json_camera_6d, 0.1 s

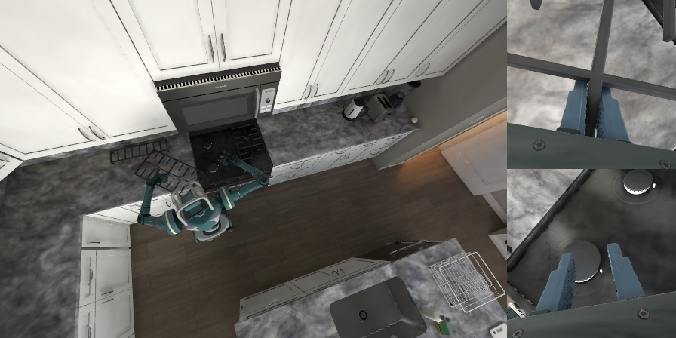R -303 -96 1680, -70 -11 70, 49 -79 37, 34. L -781 47 1689, 25 -30 92, 91 40 -11, 11. Base. Camera 1722, 6 -39 -92
{"right": {"position": [-0.303, -0.096, 1.680], "rotation": [-0.515, -0.601, -0.611, 0.487, -0.792, 0.368], "gripper": 0.034}, "left": {"position": [-0.781, 0.047, 1.689], "rotation": [0.338, -0.865, -0.371, 0.908, 0.404, -0.115], "gripper": 0.011}, "base": [0.000, 0.000, 0.000]}

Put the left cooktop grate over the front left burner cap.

{"right": {"position": [-0.301, -0.094, 1.678], "rotation": [-0.514, -0.600, -0.613, 0.488, -0.792, 0.367], "gripper": 0.034}, "left": {"position": [-0.780, 0.043, 1.675], "rotation": [0.335, -0.852, -0.403, 0.905, 0.409, -0.114], "gripper": 0.000}, "base": [-0.002, 0.006, -0.040]}
